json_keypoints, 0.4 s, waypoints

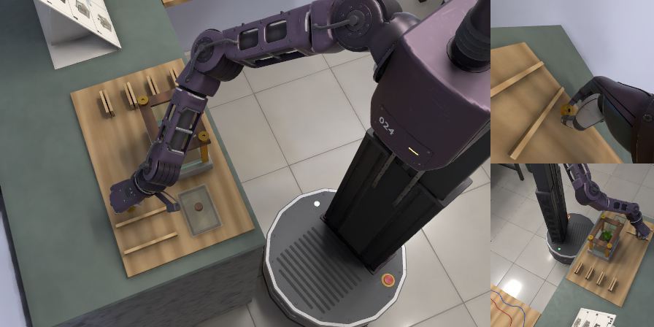R 519 -349 907, -5 -19 -98, 97 -25 0, 10, tips 12 22 105, 13 54 105, 6 37 55, -8 34 50, -18 34 44. Base. Camera 592 127 2066, -28 -31 -91, -77 64 2
{"arm": {"points": [525.2, -326.0, 1025.1, 504.4, -345.0, 907.5, 533.6, -352.5, 907.4], "thumb": [12.1, 22.4, 104.5], "index": [12.7, 53.6, 105.0], "middle": [5.6, 36.8, 54.5], "ring": [-8.2, 33.8, 49.6], "little": [-18.1, 34.1, 44.4]}, "base": [0.0, 0.0, 0.000]}

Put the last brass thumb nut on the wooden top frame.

{"arm": {"points": [499.9, -327.6, 1077.4, 491.0, -351.8, 959.8, 511.0, -350.7, 959.8], "thumb": [12.7, 31.7, 102.5], "index": [14.0, 44.6, 102.3], "middle": [5.5, 37.8, 52.7], "ring": [-8.3, 34.3, 48.6], "little": [-18.1, 35.0, 42.5]}, "base": [-0.2, 0.1, 0.000]}
